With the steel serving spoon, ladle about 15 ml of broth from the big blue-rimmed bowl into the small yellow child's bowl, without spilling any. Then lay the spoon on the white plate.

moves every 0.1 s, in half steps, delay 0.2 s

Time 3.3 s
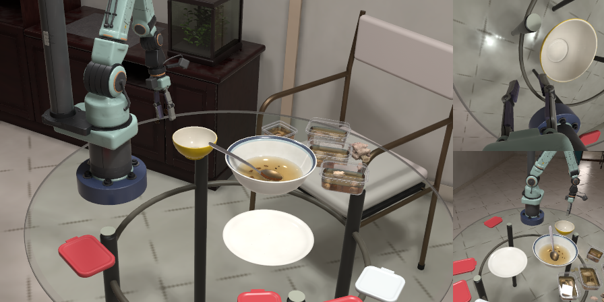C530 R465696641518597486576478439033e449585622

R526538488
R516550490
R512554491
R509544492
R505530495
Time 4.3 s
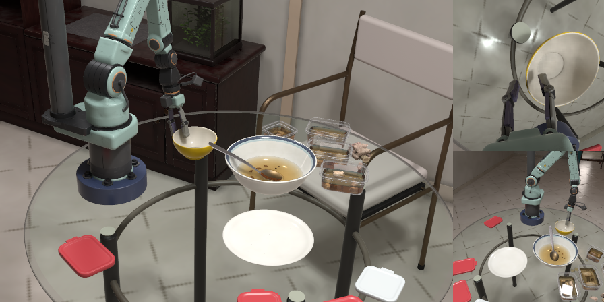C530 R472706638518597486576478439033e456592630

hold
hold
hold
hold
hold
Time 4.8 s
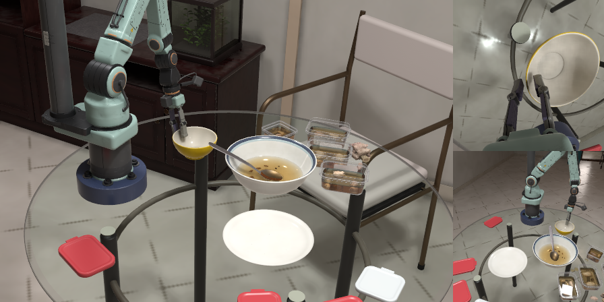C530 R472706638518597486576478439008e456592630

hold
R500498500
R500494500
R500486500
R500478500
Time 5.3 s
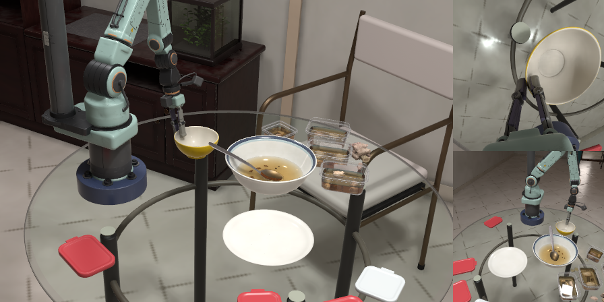C530 R472706638518598486576478439008e456592630

R500478500
R500482500
R500488500
hold
hold
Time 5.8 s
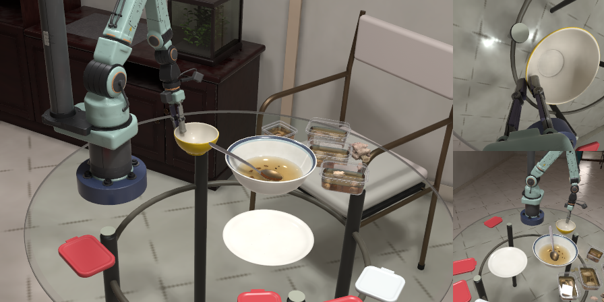C530 R471703638517598486576478439008e455589627

hold
hold
R504500499498500498500
R510500500
R527500502499500496500
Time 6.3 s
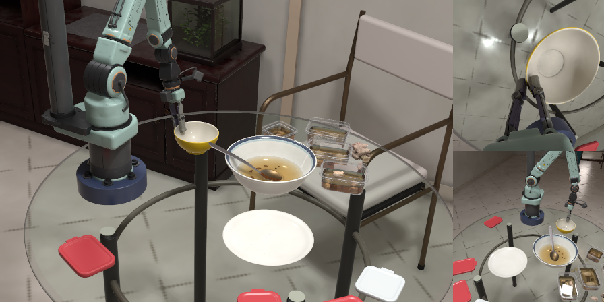C530 R471703638517598486576478439008e455589627

R546500504499500496500
R573500505
R591500505
R597504506
R591508505
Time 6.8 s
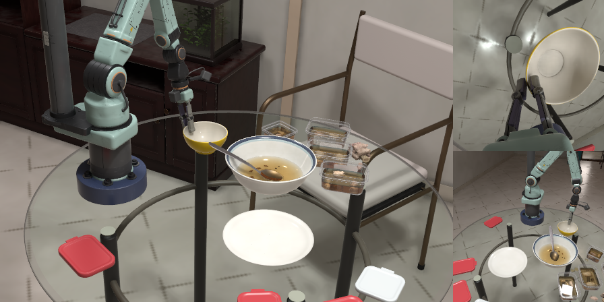C530 R481703639519597486576476439008e458591627

R571516505
R549520502
R527518502
R515514501500500500520
hold
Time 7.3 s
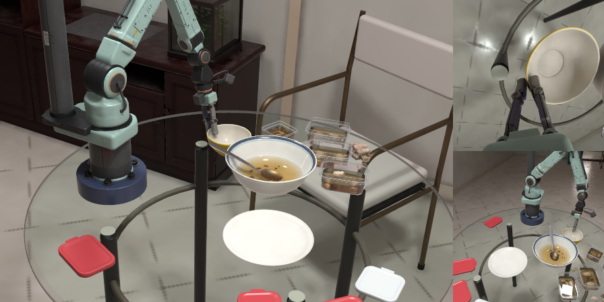C530 R494706639519597486576476439008e465595628

hold
hold
hold
hold
hold
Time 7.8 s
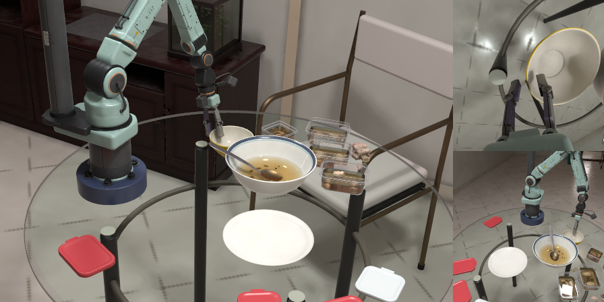C530 R495707639519597486576476439028e466596628

hold
R498494500
R496486501
R495464503
R493442506
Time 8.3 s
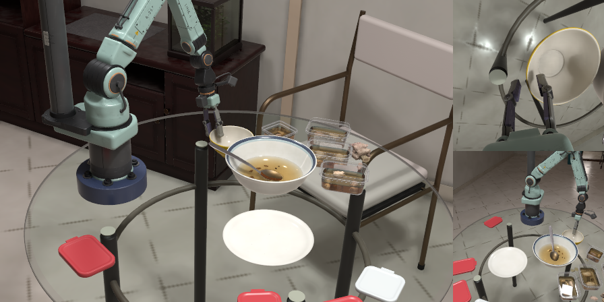C530 R495706640519597486576476439028e465596628

R493420504
R498406498500504500500
R506408482499514504500
R519420463498526509500
R532444438499542516500
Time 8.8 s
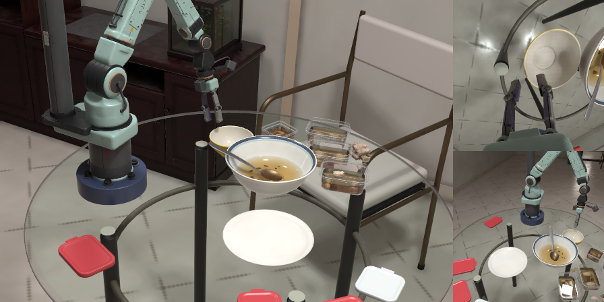C530 R494692640518597485575476438028e458587620

R544468419500556520500
R553486403501568524500
R557494394503574526500
R558498389506578527500
R560500387508578527500
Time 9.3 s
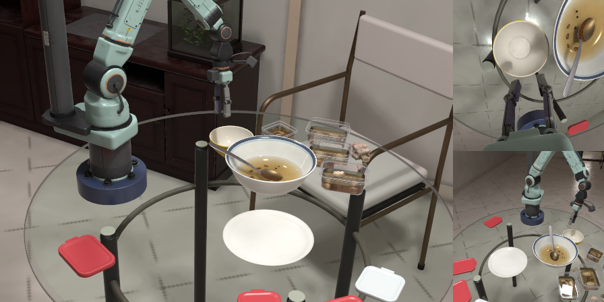C530 R501685627502598482554484418028e461584613

R558504389512578526500
R557508394513576524500
R550516408512566520500
R541522424512554516500
R526524449508536510500
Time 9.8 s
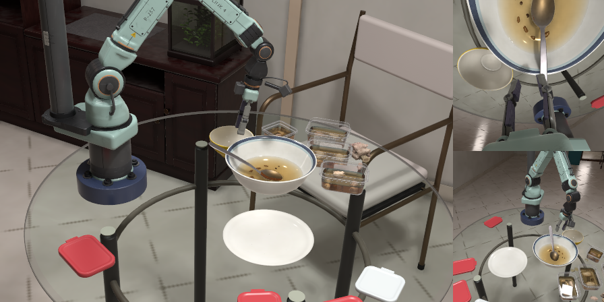C530 R514686604476597496503497400028e477590600

R516518470505522505500
R507512486
hold
hold
hold
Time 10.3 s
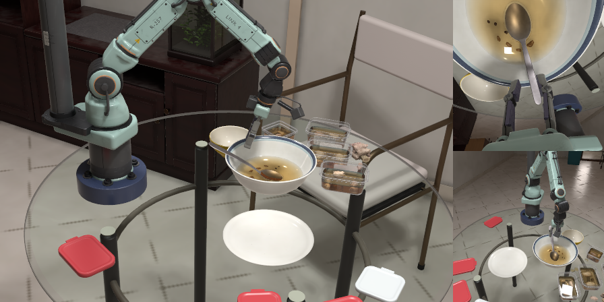C530 R517689597472596504487500401028e483594594

hold
R498502500
R498508500
R494520501
R490532500
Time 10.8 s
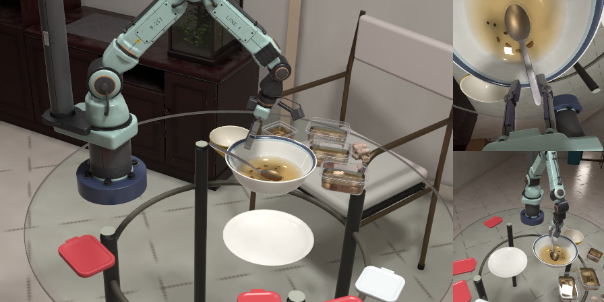C530 R517689597472596504486500401028e483594594

R484548501
R482558500
R480560500
R484554499
R488538501
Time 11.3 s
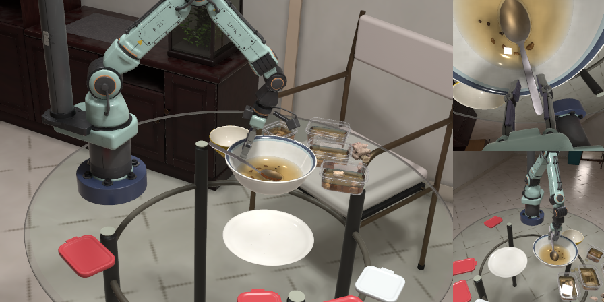C530 R514698597472596504486500401028e486597595

R492524502
R496512501
R498506500500500500472
hold
hold
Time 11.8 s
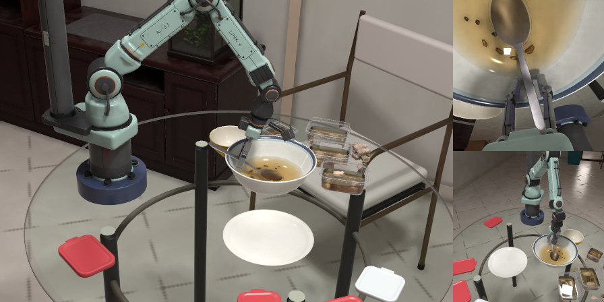C530 R513703597472596504486500401028e488600596

hold
hold
hold
hold
R500498500
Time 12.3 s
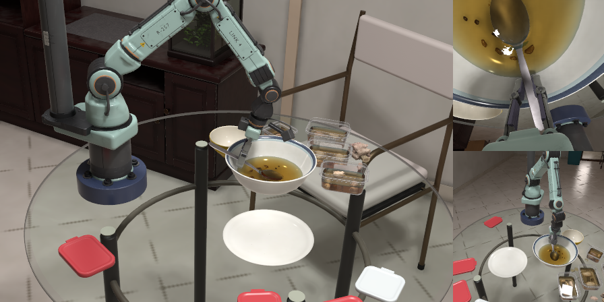C530 R513703597472596504486500401013e488600596

R500492500
R500482500
R500470500
R500458500
R500450498500496500500
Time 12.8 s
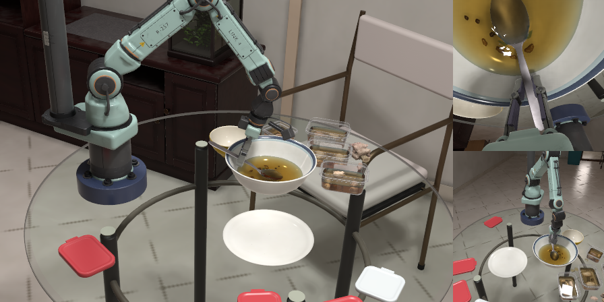C530 R512701597471596504486500401013e487599595

R501452496500488500500
R502460491500478500500
R507472484500462500500
R509484478500448500500
R516494472500436498500
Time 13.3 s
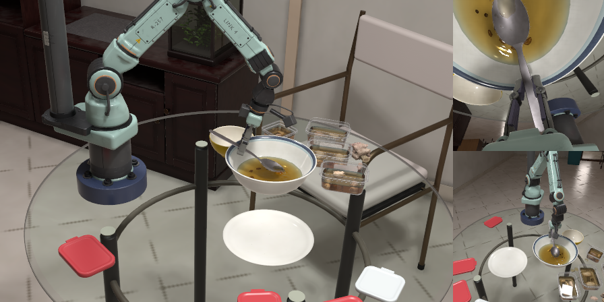C530 R513693596471596501496500400013e482594596

R518500470499430496500
R522504471501426494500
R526506470502426491500e500504518
R531508471506426489500
R533510471508428488500
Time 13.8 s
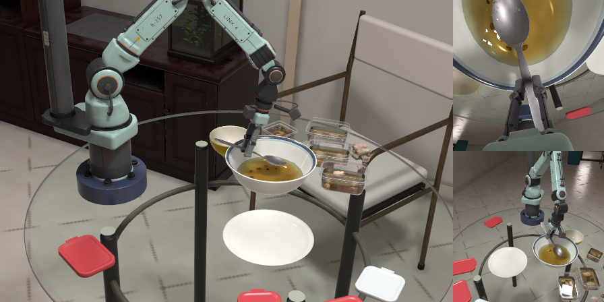C530 R516693591476597490540500409013e482595601

R533510474508434488500
R531508481508444490500
R524504487505460493500
R517502492503474495500
R507502496502486498500
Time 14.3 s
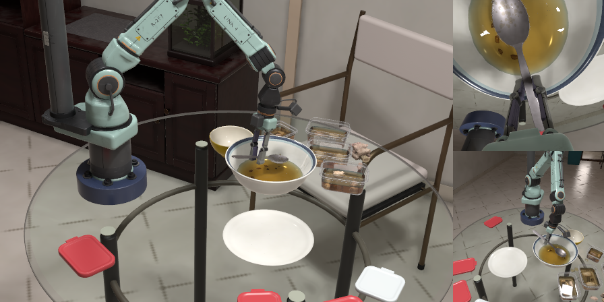C530 R522694586488598487574500433013e483596602

R504500499
hold
R500500500
hold
hold
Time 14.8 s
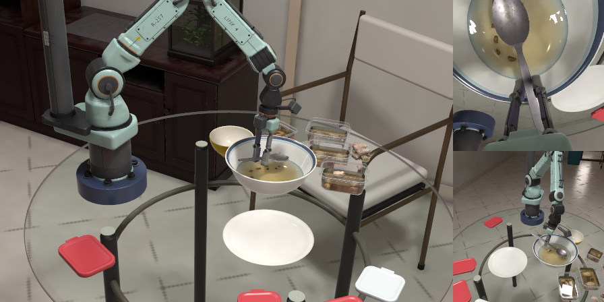C530 R524695586490599487578500438013e483596602

hold
hold
hold
hold
hold
